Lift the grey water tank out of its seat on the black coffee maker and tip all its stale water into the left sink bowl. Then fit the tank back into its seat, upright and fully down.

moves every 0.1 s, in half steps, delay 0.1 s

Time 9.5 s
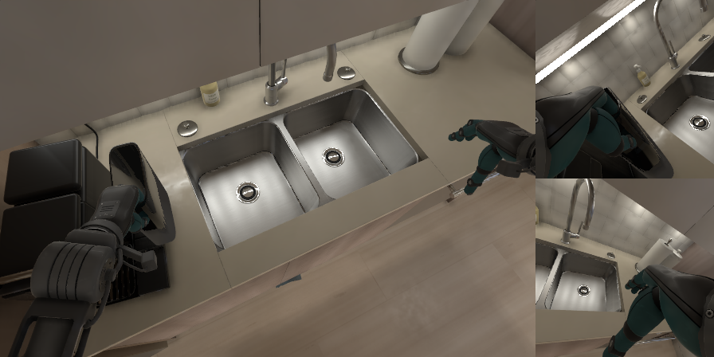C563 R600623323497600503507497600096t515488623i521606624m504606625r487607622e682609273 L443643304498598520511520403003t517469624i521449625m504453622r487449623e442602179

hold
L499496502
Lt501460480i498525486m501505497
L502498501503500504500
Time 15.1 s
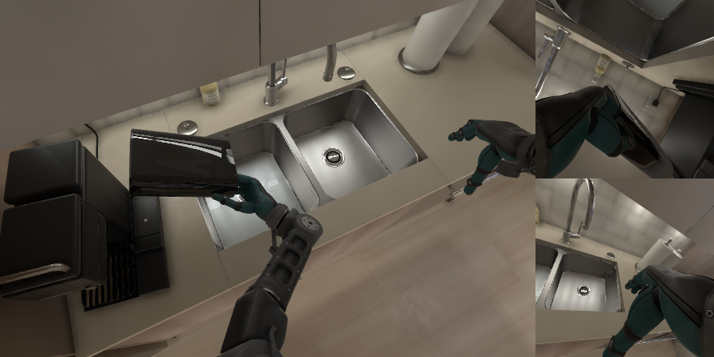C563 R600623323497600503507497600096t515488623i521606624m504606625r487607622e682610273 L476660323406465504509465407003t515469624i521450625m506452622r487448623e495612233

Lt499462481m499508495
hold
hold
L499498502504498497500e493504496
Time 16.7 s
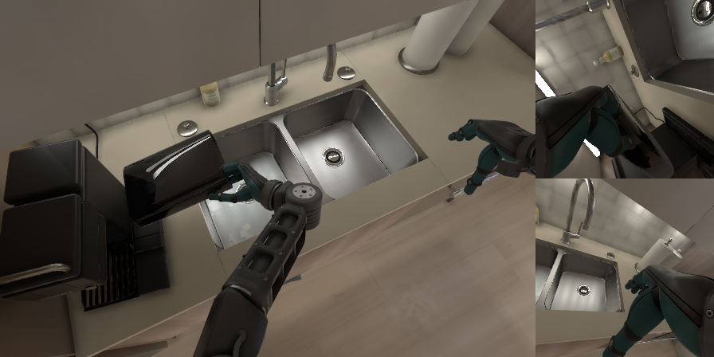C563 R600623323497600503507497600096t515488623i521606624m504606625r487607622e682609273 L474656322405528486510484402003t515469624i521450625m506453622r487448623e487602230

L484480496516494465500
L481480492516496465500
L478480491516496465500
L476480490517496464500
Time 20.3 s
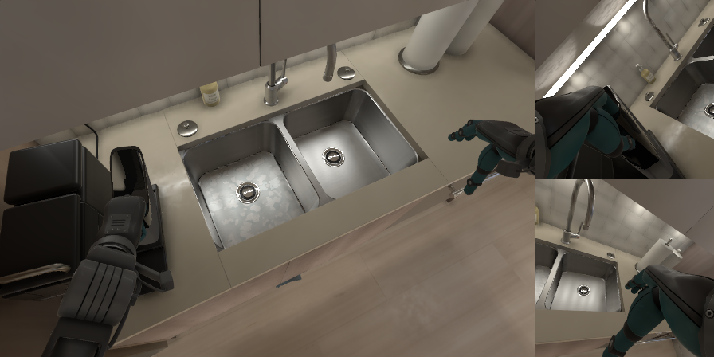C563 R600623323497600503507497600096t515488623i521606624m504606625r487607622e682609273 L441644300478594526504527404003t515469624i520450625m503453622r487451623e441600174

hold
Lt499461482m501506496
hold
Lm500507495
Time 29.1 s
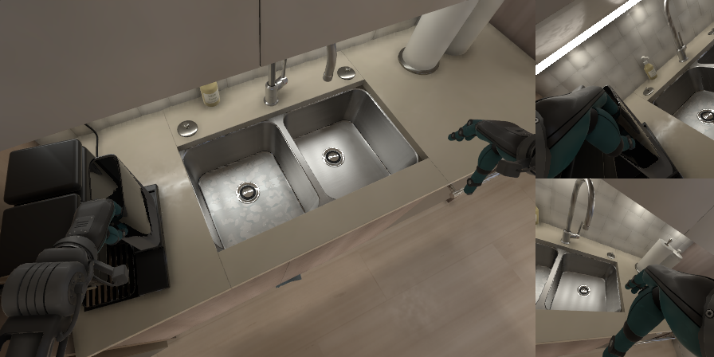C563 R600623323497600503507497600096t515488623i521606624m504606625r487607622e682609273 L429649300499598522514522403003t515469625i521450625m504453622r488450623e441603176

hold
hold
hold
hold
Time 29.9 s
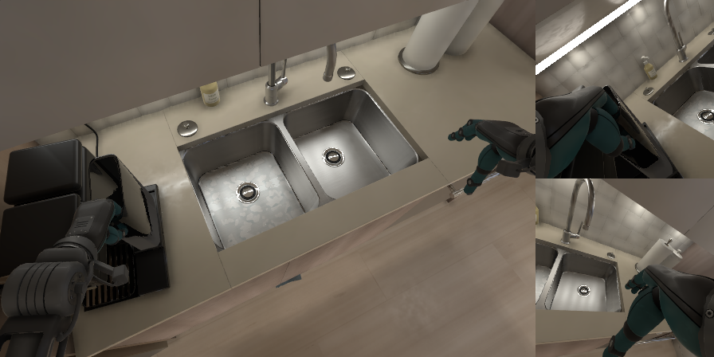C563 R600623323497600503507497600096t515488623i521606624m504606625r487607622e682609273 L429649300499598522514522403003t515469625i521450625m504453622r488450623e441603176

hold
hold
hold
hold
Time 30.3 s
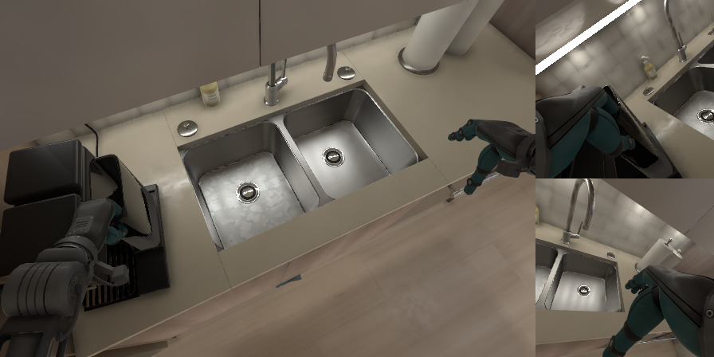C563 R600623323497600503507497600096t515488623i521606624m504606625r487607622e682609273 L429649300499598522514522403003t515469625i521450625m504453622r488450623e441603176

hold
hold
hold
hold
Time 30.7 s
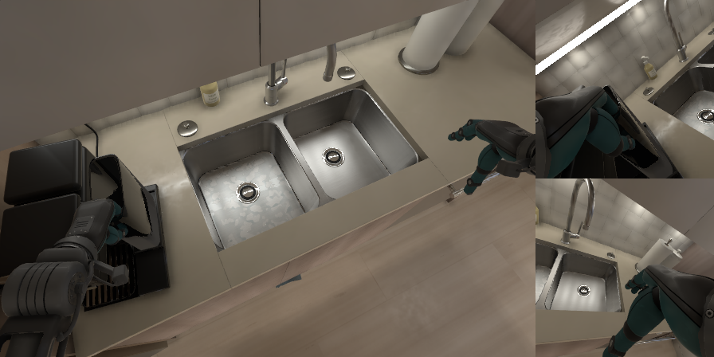C563 R600623323497600503507497600096t515488623i521606624m504606625r487607622e682609273 L429649300499598522514522403003t515469625i521450625m504453622r488450623e441603176

hold
hold
hold
hold
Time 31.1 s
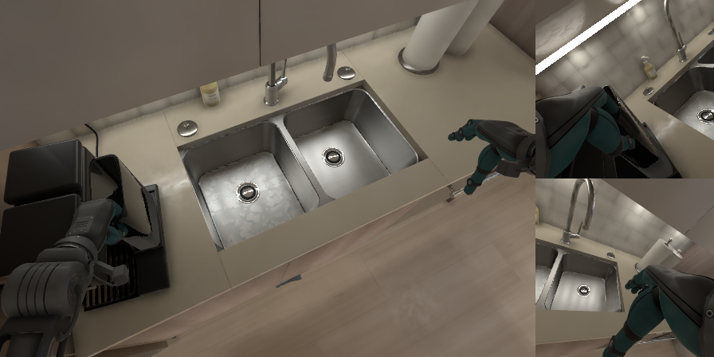C563 R600623323497600503507497600096t515488623i521606624m504606625r487607622e682609273 L429649300499598522514522403003t515469625i521450625m504453622r488450623e441603176

hold
hold
hold
hold
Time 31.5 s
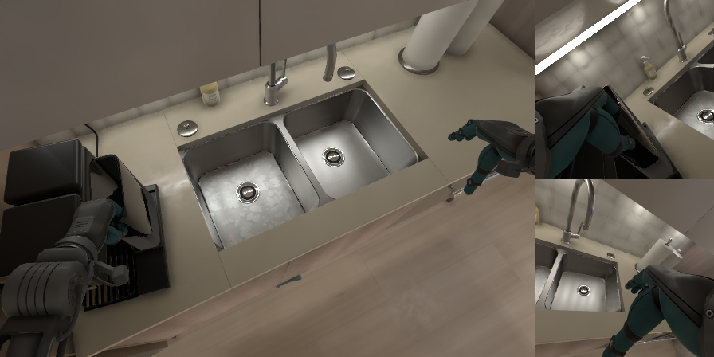C563 R600623323497600503507497600096t515488623i521606624m504606625r487607622e682609273 L429649300499598522514522403003t515469625i521450625m504453622r488450623e441603176

hold
hold
hold
hold
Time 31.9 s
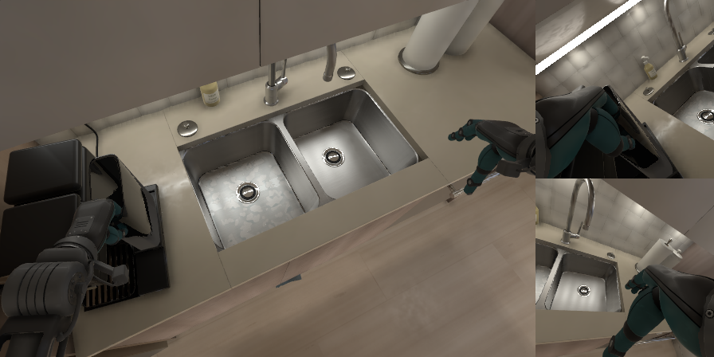C563 R600623323497600503507497600096t515488623i521606624m504606625r487607622e682609273 L429649300499598522514522403003t515469625i521450625m504453622r488450623e441603176

hold
hold
hold
hold
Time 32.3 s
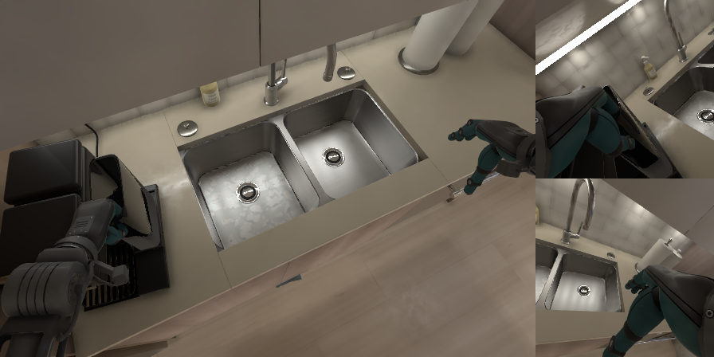C563 R600623323497600503507497600096t515488623i521606624m504606625r487607622e682609273 L429649300499598522514522403003t515469625i521450625m504453622r488450623e441603176

hold
hold
hold
hold
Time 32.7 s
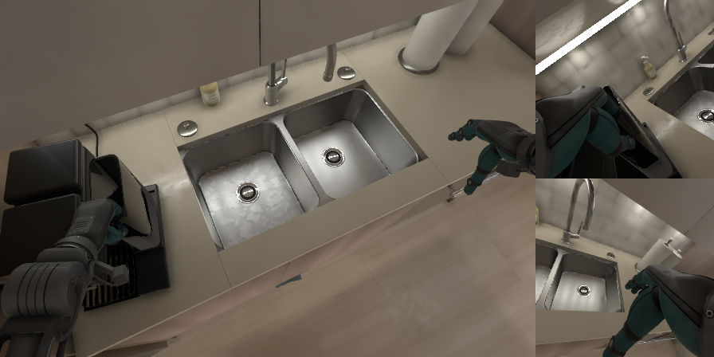C563 R600623323497600503507497600096t515488623i521606624m504606625r487607622e682609273 L429649300499598522514522403003t515469625i521450625m504453622r488450623e441603176

hold
hold
hold
hold
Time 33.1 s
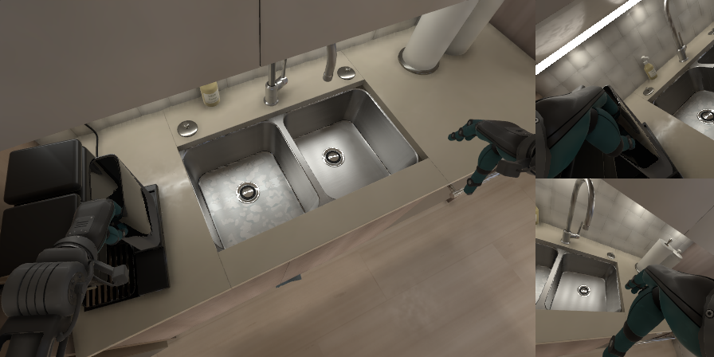C563 R600623323497600503507497600096t515488623i521606624m504606625r487607622e682609273 L429649300499598522514522403003t515469625i521450625m504453622r488450623e441603176

hold
hold
hold
hold
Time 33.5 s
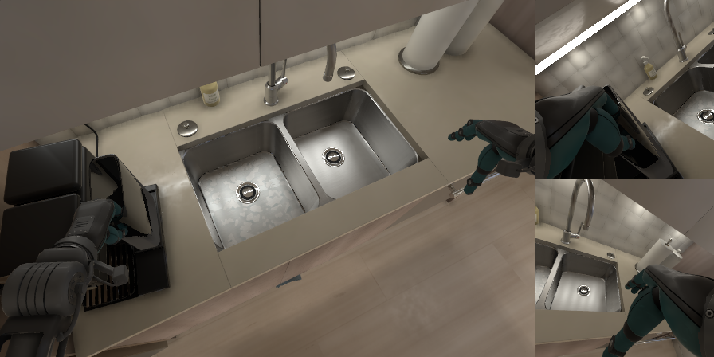C563 R600623323497600503507497600096t515488623i521606624m504606625r487607622e682609273 L429649300499598522514522403003t515469625i521450625m504453622r488450623e441603176

hold
hold
hold
hold
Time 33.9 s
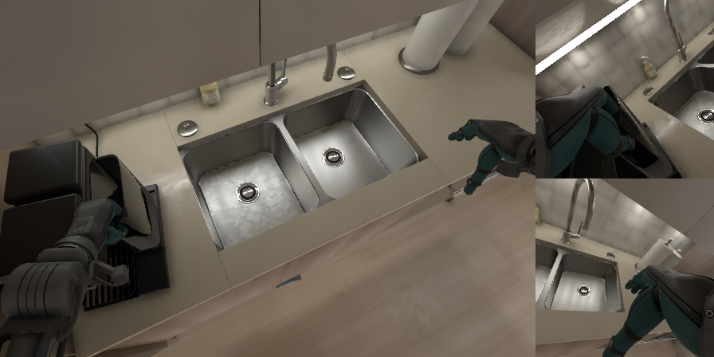C563 R600623323497600503507497600096t515488623i521606624m504606625r487607622e682609273 L429649300499598522514522403003t515469625i521450625m504453622r488450623e441603176

hold
hold
hold
hold
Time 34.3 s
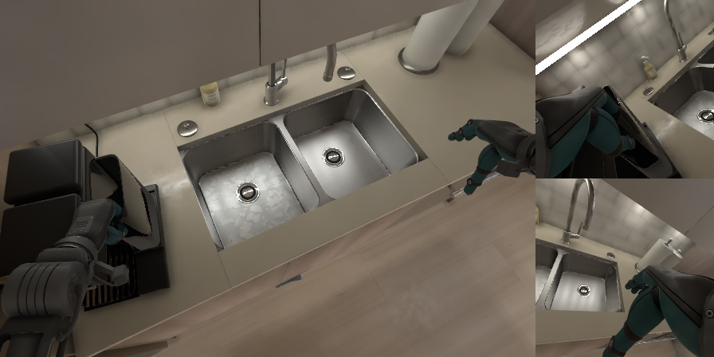C563 R600623323497600503507497600096t515488623i521606624m504606625r487607622e682609273 L429649300499598522514522403003t515469625i521450625m504453622r488450623e441603176

hold
hold
hold
hold
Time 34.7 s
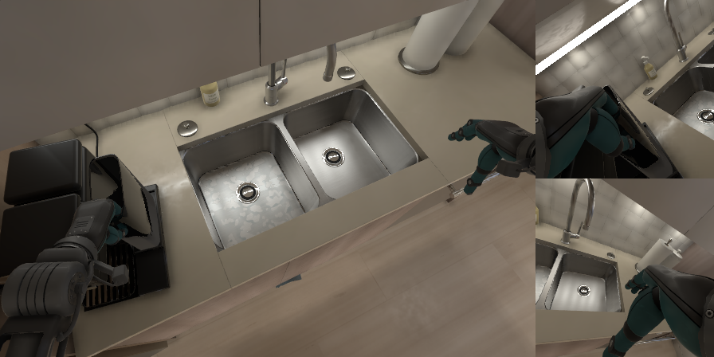C563 R600623323497600503507497600096t515488623i521606624m504606625r487607622e682609273 L429649300499598522514522403003t515469625i521450625m504453622r488450623e441603176

hold
hold
hold
hold
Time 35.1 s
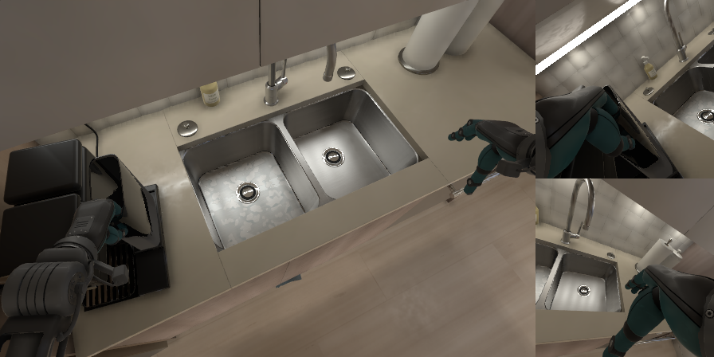C563 R600623323497600503507497600096t515488623i521606624m504606625r487607622e682609273 L429649300499598522514522403003t515469625i521450625m504453622r488450623e441603176

hold
hold
hold
hold
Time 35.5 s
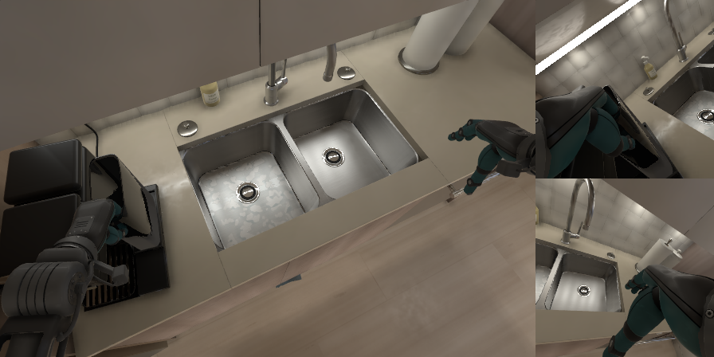C563 R600623323497600503507497600096t515488623i521606624m504606625r487607622e682609273 L429649300499598522514522403003t515469625i521450625m504453622r488450623e441603176

hold
L500500500
hold
hold
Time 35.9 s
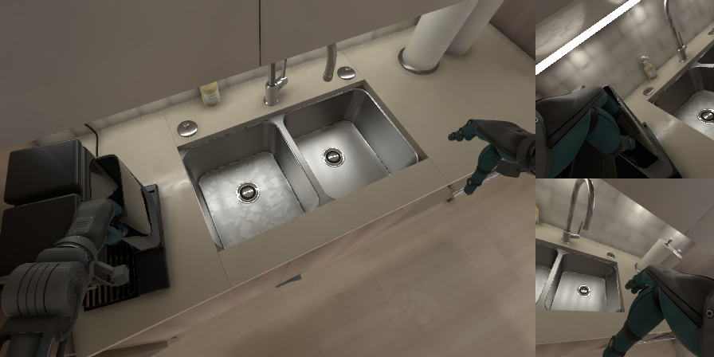C563 R600623323497600503507497600096t515488623i521606624m504606625r487607622e682609273 L429649300499598522514522403003t515469625i521450625m504453622r488450623e441603176

hold
Lt498476492i498517492m501504498r500501500
L499500502500500500500t499496499i500503499m500501500r500501500
Lt500502500i500498500m500498500r500498500
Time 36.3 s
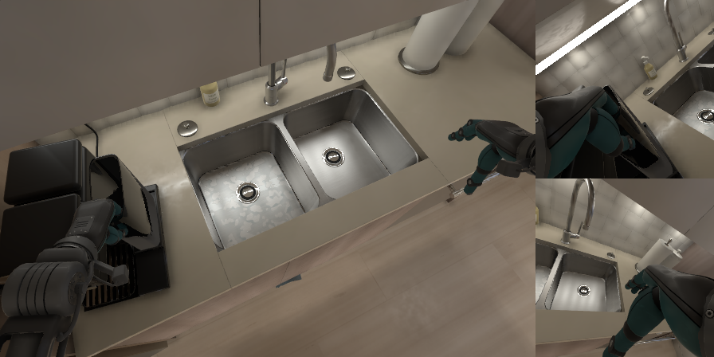C563 R600623323497600503507497600096t515488623i521606624m504606625r487607622e682609273 L429649300499598522514522403004t516470625i522450625m504453622r488450623e441603176

Lt500503499i500496500m499496500r500495500
L502502501t499506500i500489500m499490501r500490500
Lt499516499i500478499m499476502r499471499
Lt500519499i501464497m500473502r499462498
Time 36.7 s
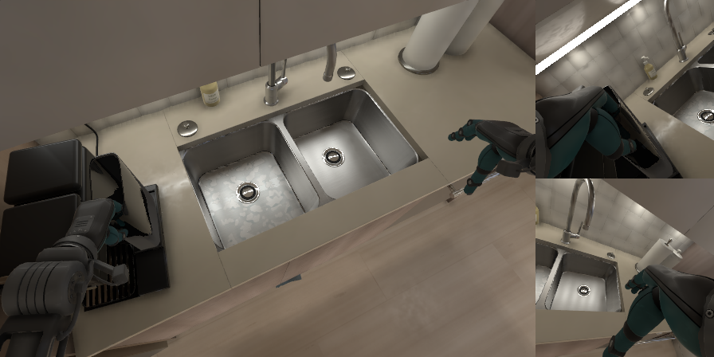C563 R600623323497600503507497600096t515488623i521606624m504606625r487607622e682609273 L429649300499597522514522403015t515475624i521443625m503446623r488444623e441603176

L500502500t500513500i499467496m501481502r501469496
Li499474495m501487501r501481495
Lr500490496
Lt500499500i500499501m500495500r499501500
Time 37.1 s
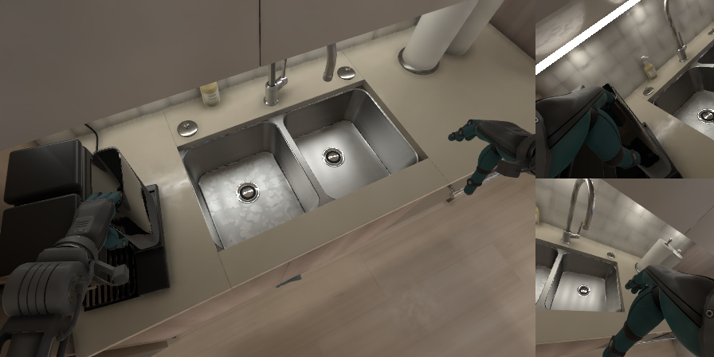C563 R600623323497600503507497600096t515488623i521606624m504606625r487607622e682609273 L429650300499598522514522403062t515490624i520406621m504421625r489408619e441603176

Li501510504r499507503
Li501513505r499511504
Li501510503
L499498502
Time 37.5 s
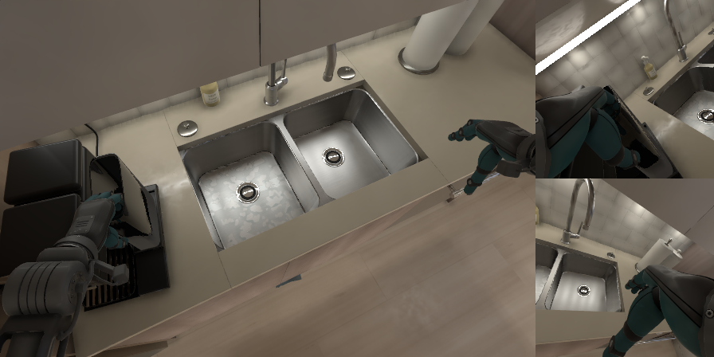C563 R600623323497600503507497600096t515488623i521606624m504606625r487607622e682609273 L429650300499598522514522403059t515489624i521413625m504417625r488414621e441603176

L498498504499498502500
L498498504499496502500i500501500
L498498504499494502500
L495498504497494501500
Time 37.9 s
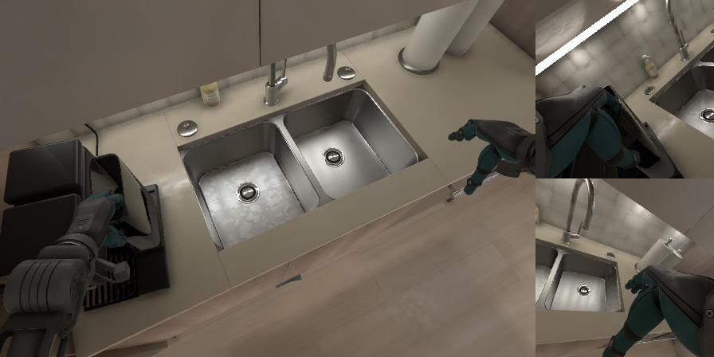C563 R600623323497600503507497600096t515488623i521606624m504606625r487607622e682609273 L429649301498598522516522404057t515489624i521417625m504417625r487416622e441603177

L495498504496496503500
L495494504499496502500
L499482502
L500470500
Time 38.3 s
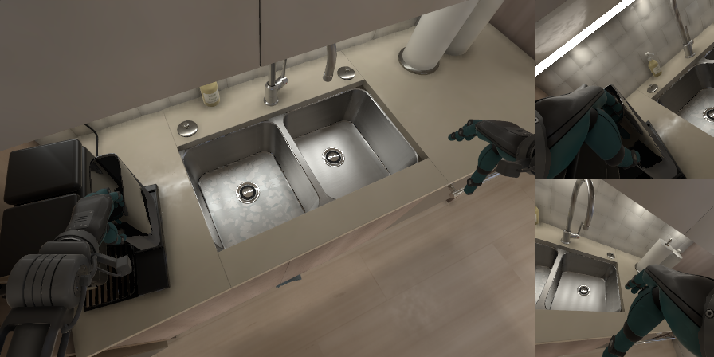C563 R600623323497600503507497600096t515488623i521606624m504606625r487607622e682609273 L428648302496598520519521404057t515489624i521417625m504417625r487416622e442602178

L501464498
L500462496500498500500
L503456490499494502500
L508450481504492502500
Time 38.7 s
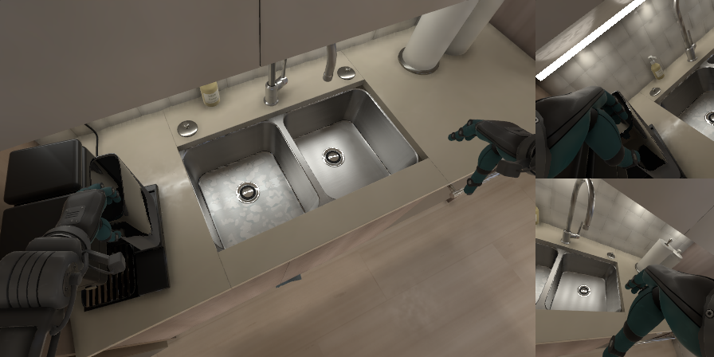C563 R600623323497600503507497600096t515488623i521606624m504606625r487607622e682609273 L428641301496598520520521404057t515489624i521417625m504417625r487416622e441600178

L514450469512492504500
L522460455520494504500
L533472443528498506500
L545486433532502508500
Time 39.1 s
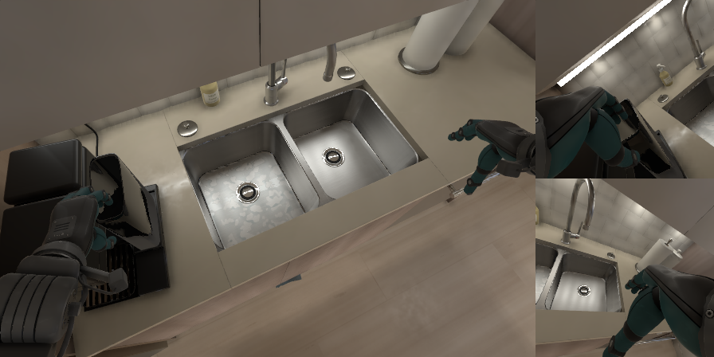C563 R600623323497600503507497600096t515488623i521606624m504606625r487607622e682609273 L432631294492595530524531408057t515489624i521417625m504417625r487416622e440598169

L559498427528506506500
L568506423522508505500
L571508422519510503500
L565508428516510504500
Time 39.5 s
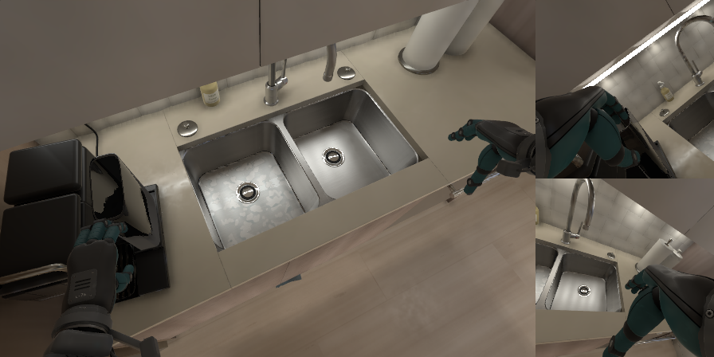C563 R600623323497600503507497600096t515488623i521606624m504606625r487607622e682609273 L444630279489587548518549415057t515489624i521417625m504417625r487416622e439602148

L551506443512508502500
L535504464509504500500
L516502483504502500500
L505502496
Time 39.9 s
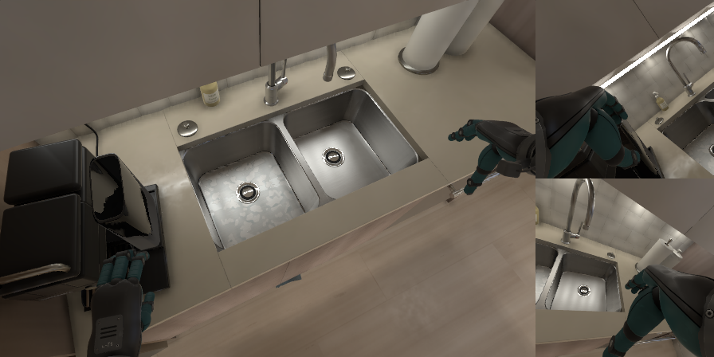C563 R600623323497600503507497600096t515488623i521606624m504606625r487607622e682609273 L454631269490582556514557419057t515489624i521417625m504417625r487416622e442603134

hold
hold
hold
hold
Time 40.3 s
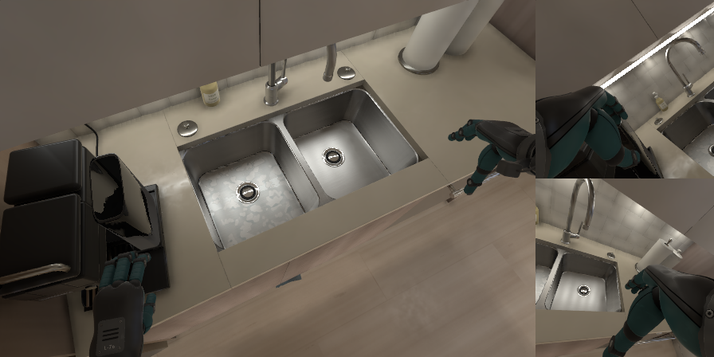C563 R600623323497600503507497600096t515488623i521606624m504606625r487607622e682609273 L454631269490582556513557419057t515489624i521417625m504417625r487416622e442603133

hold
hold
hold
hold
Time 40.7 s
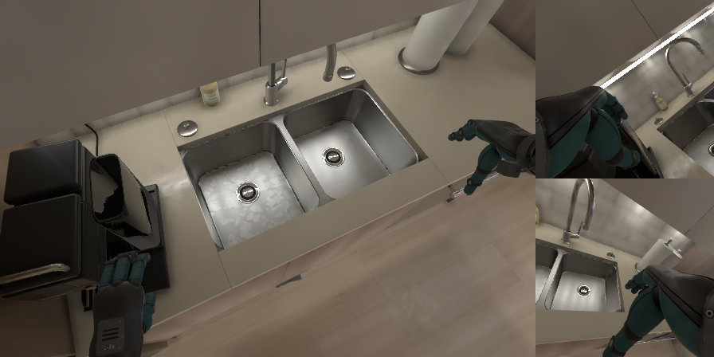C563 R600623323497600503507497600096t515488623i521606624m504606625r487607622e682609273 L454631269490582556513557419057t515489624i521417625m504417625r487416622e442603133

hold
hold
hold
hold
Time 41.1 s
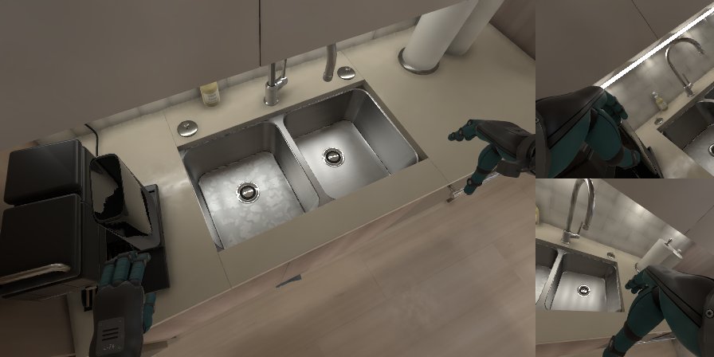C563 R600623323497600503507497600096t515488623i521606624m504606625r487607622e682609273 L454631269490582556513557419057t515489624i521417625m504417625r487416622e442603133

hold
hold
hold
hold
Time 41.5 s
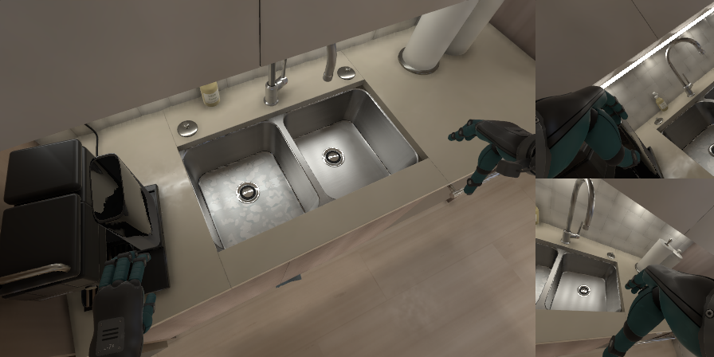C563 R600623323497600503507497600096t515488623i521606624m504606625r487607622e682609273 L454631269490582556513557419057t515489624i521417625m504417625r487416622e442603133

done
